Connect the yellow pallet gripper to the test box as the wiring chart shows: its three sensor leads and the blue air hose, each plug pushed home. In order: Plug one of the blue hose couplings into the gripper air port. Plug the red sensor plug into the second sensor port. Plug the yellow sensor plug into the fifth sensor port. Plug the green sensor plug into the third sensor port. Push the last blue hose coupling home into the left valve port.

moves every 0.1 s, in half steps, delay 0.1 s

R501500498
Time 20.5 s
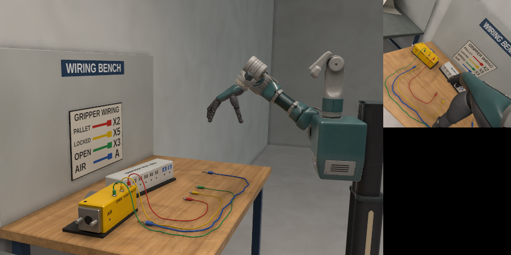C510 R533555615500600500402501518096t515488623i521606624m504606625r487607622l472604602e578521690

B502503501
B508510503
B517519506
B525528510
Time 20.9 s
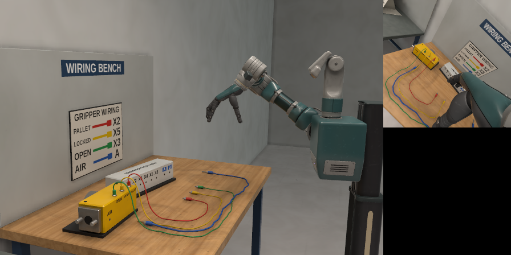C510 R530554611500600499401500517096t515488623i521606624m504606625r487607622l472604602e573521686

B531537513
B536543515
R503498497 B539547516
B540549516
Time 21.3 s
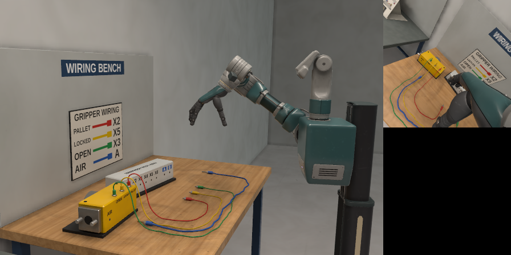C510 R508555587501600500401501512096t515488623i521606624m504606625r487607622l472604602e552521667

B540549516
B539547516
B536543515
B532538513
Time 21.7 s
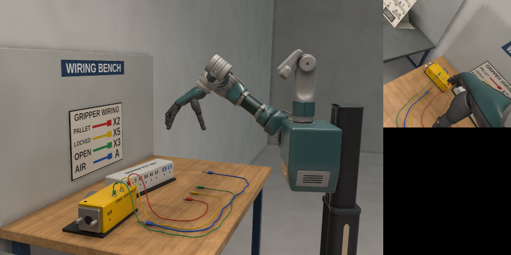C510 R492555566501600500400501508096t515488623i521606624m504606625r487607622l472604602e529521645

B526530510
B518521507
B510512504
hold
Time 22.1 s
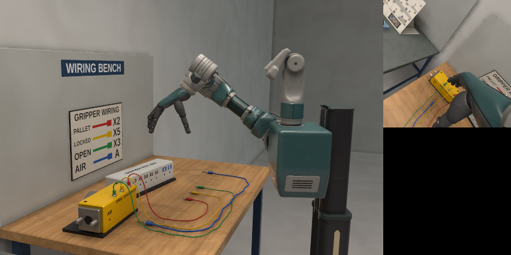C510 R483555553501600500400501505096t515488623i521606624m504606625r487607622l472604602e518521634

hold
hold
hold
hold
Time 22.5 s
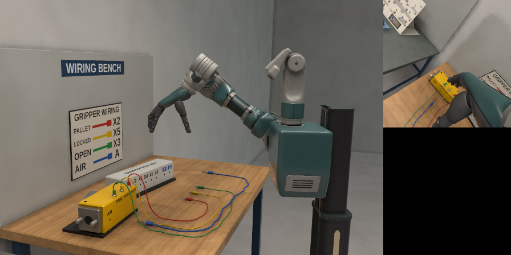C510 R483555554501600500400501505096t515488623i521606624m504606625r487607622l472604602e518521634

hold
hold
hold
hold
Ri499500500m500496500
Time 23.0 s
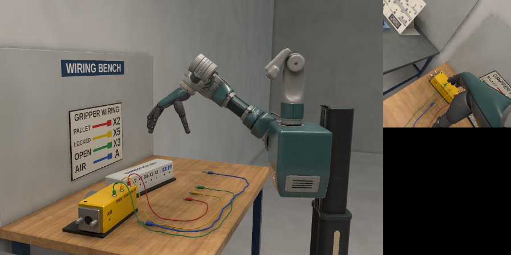C510 R483555554501600500400501505096t515488623i521606624m504606625r487607622l472604602e518521634

Ri497500500m500476497r500484501l500495502
Ri496500500m501449480r500456492l502471507
Ri495500500m502444456r502437465l506442491
Rm502464456r503451448l507441464
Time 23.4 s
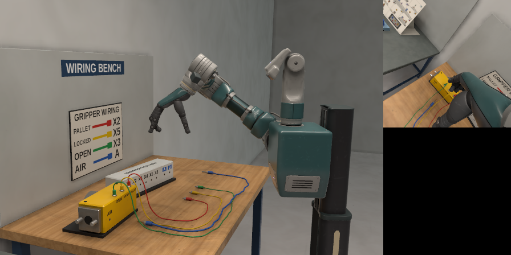C510 R483555554501600500400501505078t515488623i517605624m505557606r488562613l474574608e518521634

Rm501487472r502477457l505466455
Rl501492467
Rm500499495l500501486
Rr500500498
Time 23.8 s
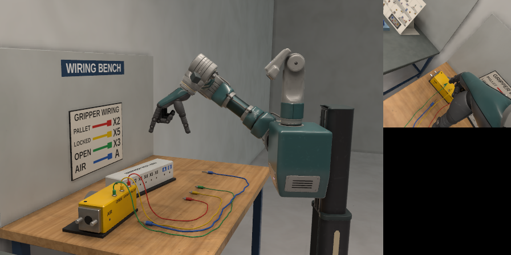C510 R483555554501600500400501505072t515488623i515605624m506544577r490539570l478539563e518521634

Rr500501496l501500497
hold
Rr500500498l500500499
Rr500500499
hold
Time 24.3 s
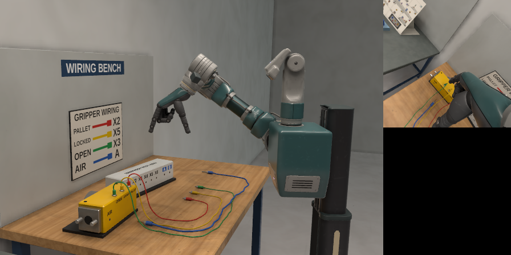C510 R483555554501600500400501505072t515488623i515605624m506543575r490540566l478539560e518521634

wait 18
R502504498500504500500t500505502i500490502
R502508500500506502500t500510501i500484500
R502514500500508502500t500511501i500484497
R502516502498512502500t500511500i500488491
R502524502499518504500t500510496i501489484
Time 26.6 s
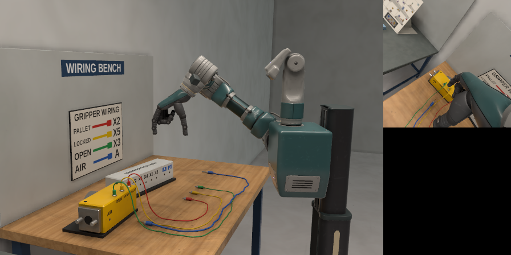C510 R483557554500600499401500511052t515498624i515588623m506543575r490540566l478539560e518522633

R503534504497526504500t500511489i501489486
R503546506497534506500t500512483i501490491e497498490
R501552508497540506500t500509486i501490498e506482483
R501558508495542509500t501511492i501490500e507476477
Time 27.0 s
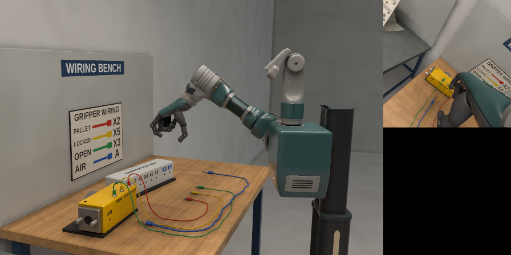C510 R483565556495600497405496532031t516513612i516574607m506543575r490540566l478539560e518520631

R503560508495544509500t501511497i500495500e506476471
R501562510495548509500t501510499i500496500e497488466
R501562510495548509500t500502499i500497499e494492458
R501564510495546509500t500506497i502489495m500500498r500501498l500500498e494490456
